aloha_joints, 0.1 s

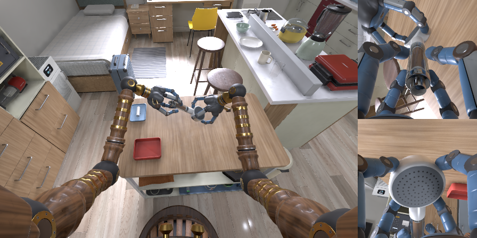R joints 21 23 -25 94 45 -98 -120, 721 -102 117, 15 58 -80, -75 59 29, 87, tips 0 -53 178, 54 -1 178, 0 53 178, -53 0 178. L joints 23 26 -28 94 66 -94 5, 710 32 202, 8 -82 -57, -93 15 -34, 45, tips 0 32 178, 32 0 178, 0 -33 179, -33 0 178. Torso joints 405. Base. Head 2 53. Camera 112 2 861, 60 2 -80, 3 -100 0
[0.402, 0.457, -0.494, 1.642, 1.155, -1.645, 0.095, 0.23, 0.000, 0.032, 0.178, 0.032, 0.000, 0.178, 0.000, -0.033, 0.179, -0.033, 0.000, 0.178, 0.366, 0.408, -0.428, 1.645, 0.784, -1.715, -2.099, 0.45, 0.000, -0.053, 0.178, 0.054, -0.001, 0.178, 0.000, 0.053, 0.178, -0.053, 0.000, 0.178, 0.405, 0.000, 0.000, 0.000, 0.030, 0.919]

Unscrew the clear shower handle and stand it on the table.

[0.475, 0.481, -0.598, 1.638, 1.199, -1.608, -0.297, 0.23, 0.000, 0.032, 0.178, 0.032, 0.000, 0.178, 0.000, -0.033, 0.178, -0.033, 0.000, 0.178, 0.366, 0.408, -0.427, 1.646, 0.787, -1.716, -2.099, 0.37, 0.000, -0.028, 0.168, 0.015, 0.001, 0.163, 0.001, 0.015, 0.162, -0.015, 0.000, 0.162, 0.404, 0.000, 0.000, 0.000, 0.031, 0.916]
